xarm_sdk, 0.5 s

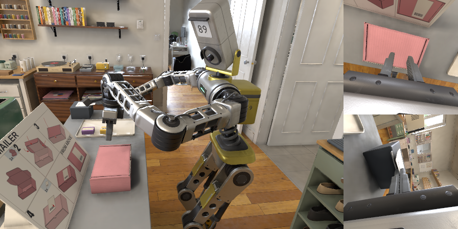R 693 -386 85, 99 5 -14, 14 1 99, 0. L 503 176 166, 14 1 -99, 7 -100 0, 30. Base. Camera 348 918 574, -10 -91 -40, -100 9 4
right.set_servo_cartesian([693.3, -386.5, 84.8, 98.1, 0.0, 93.1])
right.set_gripper_position(1)
left.set_servo_cartesian([502.8, 176.4, 165.6, -179.8, -8.0, 3.9])
left.set_gripper_position(232)
base.move(0.0, 0.0, 0.0)

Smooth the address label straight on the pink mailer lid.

right.set_servo_cartesian([665.8, -307.7, 132.1, 98.8, -0.1, 93.2])
right.set_gripper_position(3)
left.set_servo_cartesian([502.4, 176.7, 166.0, -179.8, -8.0, 3.9])
base.move(0.0, 0.1, 0.0)
